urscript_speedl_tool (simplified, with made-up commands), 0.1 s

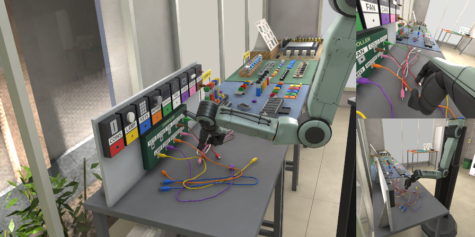R 63 612 1224, -29 93 23, 63 0 78, 10, tips 22 35 128, 23 77 131, 8 52 90, -14 49 80. Base. Camera 1550, -3 36 93, 100 8 0

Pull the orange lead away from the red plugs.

speedl(in_tool([-0.108, 0.055, 0.120, -0.06, -0.12, 0.12]), a=5)
rq_move(232)
set_thumb([0.000, 0.000, 0.000])
set_index([0.000, 0.000, 0.000])
set_middle([0.000, 0.000, 0.000])
set_ring([0.000, 0.000, 0.000])
set_base([0.000, 0.000, 0.00])
